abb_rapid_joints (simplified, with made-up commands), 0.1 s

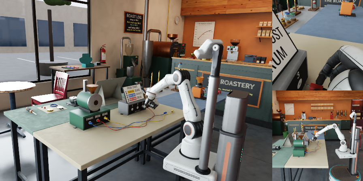R joints 28 23 101 -70 33 123, 673 -403 41, 53 -7 -84, -15 -99 -1, 1, tips 24 51 154, 25 83 156, 9 64 90, -15 61 80, -31 59 73. Torso joints 347. Base. Camera -329 1309 691, 53 -81 -24, -83 -56 4
MoveAbsJ [27.6,23.2,100.7,-70.3,33.1,122.5], v10, fine, tool0;
g_MoveTo 0.7;
Set_thumb [24.2,51.4,154.5];
Set_index [25.5,82.9,156.5];
Set_middle [9.2,63.9,90.0];
Set_ring [-14.8,61.0,79.8];
Set_little [-31.2,59.4,72.5];
Set_torso [347.2];
Set_base [0.0,0.0,0.0];

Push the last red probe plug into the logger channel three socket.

MoveAbsJ [27.4,23.5,99.9,-69.5,33.2,121.4], v40, fine, tool0;
g_MoveTo 0.0;
Set_thumb [25.2,58.4,151.0];
Set_index [26.5,76.4,153.0];
Set_middle [9.2,63.9,90.1];
Set_ring [-14.9,61.1,80.2];
Set_little [-30.2,58.4,73.5];
